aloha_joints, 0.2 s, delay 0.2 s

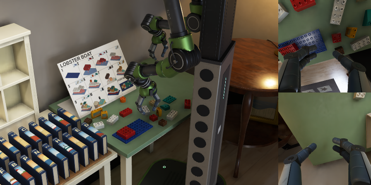R joints 18 -13 93 -38 -91 -72, 308 -365 876, 0 0 -100, 54 84 0, 42, tips 0 -30 146, 12 29 147, -12 29 147. L joints -21 -30 95 37 -86 58, 156 122 827, -3 1 -100, -68 -73 1, 41, tips 0 30 145, 12 -29 147, -12 -28 146. Torso joints 830. Base. Camera -534 1718 1967, 36 -78 -51, -91 -42 1
[-0.362, -0.518, 1.651, 0.639, -1.495, 1.020, 0.33, 0.000, 0.030, 0.145, 0.012, -0.029, 0.147, -0.012, -0.028, 0.146, 0.308, -0.234, 1.621, -0.670, -1.596, -1.251, 0.33, 0.000, -0.030, 0.146, 0.012, 0.029, 0.147, -0.012, 0.029, 0.147, 0.830, 0.000, 0.000, 0.000]

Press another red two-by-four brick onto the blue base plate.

[-1.033, -0.395, 1.564, 0.777, -1.254, 1.343, 0.33, 0.000, 0.030, 0.145, 0.012, -0.029, 0.147, -0.012, -0.028, 0.147, 0.308, -0.234, 1.621, -0.670, -1.594, -1.252, 0.33, 0.000, -0.030, 0.145, 0.012, 0.029, 0.147, -0.012, 0.029, 0.147, 0.830, 0.000, 0.000, 0.000]
